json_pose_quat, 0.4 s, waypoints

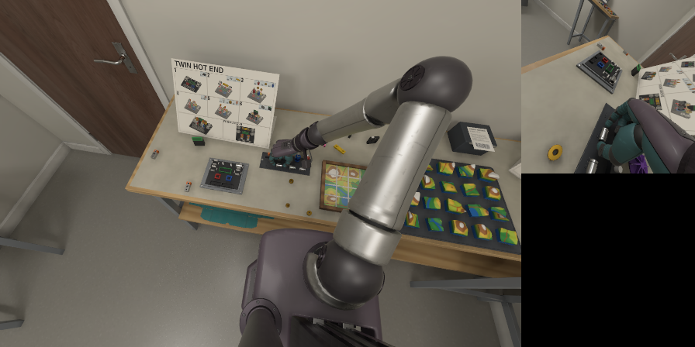R 462 150 24, 0 0 -100, 3 100 0, 17, tips 15 24 124, 15 70 126, 7 43 74, -10 40 66, -22 39 60. Base. Camera 6 163 791, 46 7 -88, 14 -99 0
{"arm": {"position": [0.462, 0.150, 0.024], "rotation": [0.001, 0.017, 1.000, 0.001], "gripper": 0.017, "thumb": [0.015, 0.024, 0.124], "index": [0.015, 0.070, 0.126], "middle": [0.007, 0.043, 0.074], "ring": [-0.010, 0.040, 0.066], "little": [-0.022, 0.039, 0.060]}, "base": [0.000, 0.000, 0.000]}

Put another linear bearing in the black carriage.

{"arm": {"position": [0.462, 0.149, 0.023], "rotation": [-0.003, 0.022, 1.000, 0.000], "gripper": 0.006, "thumb": [0.015, 0.030, 0.124], "index": [0.016, 0.060, 0.125], "middle": [0.006, 0.044, 0.073], "ring": [-0.010, 0.041, 0.065], "little": [-0.021, 0.039, 0.060]}}
